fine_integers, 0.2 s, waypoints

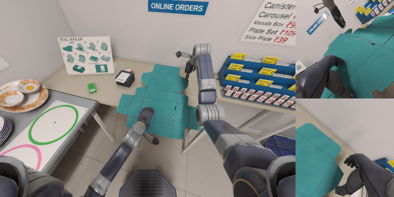R 706 -268 1009, -7 1 -100, 97 -24 -7, 78, tips 15 0 124, 21 94 125, 4 94 125, -12 93 122, -27 93 108. L 451 -11 853, 42 -11 -90, -82 38 -43, 96, tips 16 8 123, 21 -106 124, 4 -107 126, -13 -107 122, -28 -104 102. Base. Head 0 50. Camera 110 -1 1470, 64 0 -77, 0 -100 0
70579,-26830,100862,-24380,-18991,865,7829,1496,42,12442,2057,9363,12500,367,9380,12540,-1246,9348,12181,-2745,9317,10776,45125,-1075,85262,-15244,23465,-4686,9600,1567,840,12262,2108,-10569,12422,409,-10653,12568,-1252,-10689,12155,-2812,-10439,10221,0,0,0,-16,8739

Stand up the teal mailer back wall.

70812,-26897,100265,-24259,-18900,1036,7859,1503,65,12442,2061,9389,12518,409,9413,12575,-1241,9344,12178,-2769,9486,10750,45184,-1092,85276,-15227,23457,-4703,9600,1498,749,12280,2108,-10567,12423,408,-10591,12556,-1252,-10689,12155,-2812,-10438,10221,1,9,-3,-13,8735
